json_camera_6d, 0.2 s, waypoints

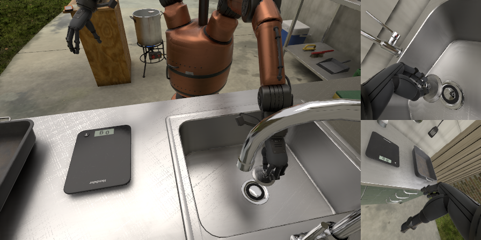R -329 -265 710, 2 72 70, -57 58 -58, 81, tips 13 -10 103, 18 89 104, 3 90 105, -11 90 102. L 249 150 583, 3 72 69, -8 -69 72, 11, tips 7 -26 104, 19 -49 105, 3 -51 106, -10 -43 102. Camera 1399, -2 -72 -70
{"right": {"position": [-0.329, -0.265, 0.710], "rotation": [0.818, 0.387, -0.425, -0.574, 0.580, -0.578], "gripper": 0.081, "thumb": [0.013, -0.010, 0.103], "index": [0.018, 0.089, 0.104], "middle": [0.003, 0.090, 0.105], "ring": [-0.011, 0.090, 0.102]}, "left": {"position": [0.249, 0.150, 0.583], "rotation": [-0.997, 0.073, -0.037, -0.077, -0.686, 0.724], "gripper": 0.011, "thumb": [0.007, -0.026, 0.104], "index": [0.019, -0.049, 0.105], "middle": [0.003, -0.051, 0.106], "ring": [-0.010, -0.043, 0.102]}}

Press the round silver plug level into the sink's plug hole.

{"right": {"position": [-0.329, -0.265, 0.710], "rotation": [0.818, 0.387, -0.425, -0.574, 0.580, -0.578], "gripper": 0.081, "thumb": [0.013, -0.010, 0.103], "index": [0.018, 0.089, 0.104], "middle": [0.003, 0.090, 0.105], "ring": [-0.011, 0.090, 0.102]}, "left": {"position": [0.250, 0.170, 0.604], "rotation": [-0.997, 0.073, -0.037, -0.077, -0.686, 0.724], "gripper": 0.001, "thumb": [0.014, -0.047, 0.097], "index": [0.016, -0.035, 0.100], "middle": [0.003, -0.042, 0.102], "ring": [-0.010, -0.044, 0.102]}}
